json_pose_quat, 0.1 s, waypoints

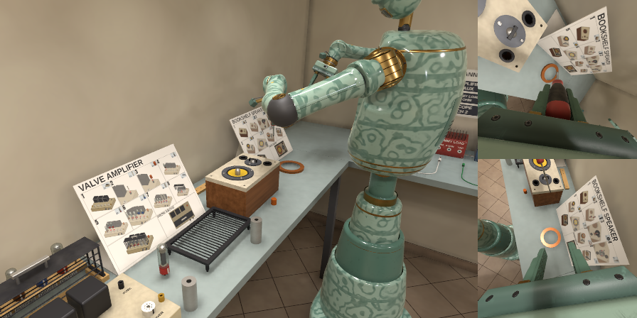R 410 -248 399, 29 47 -84, 95 -6 29, 43. L 442 100 330, 29 -57 -77, 36 -68 64, 29. Base. Camera -181 1318 735, 50 -77 -40, -84 -55 0
{"right": {"position": [0.410, -0.248, 0.399], "rotation": [0.064, -0.672, -0.683, -0.279], "gripper": 0.043}, "left": {"position": [0.442, 0.100, 0.330], "rotation": [0.333, 0.913, 0.223, 0.075], "gripper": 0.029}, "base": [0.000, 0.000, 0.000]}

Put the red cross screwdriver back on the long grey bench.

{"right": {"position": [0.413, -0.183, 0.390], "rotation": [0.032, -0.565, -0.763, -0.313]}, "left": {"position": [0.432, 0.005, 0.329], "rotation": [0.506, 0.834, 0.042, 0.216], "gripper": 0.000}}
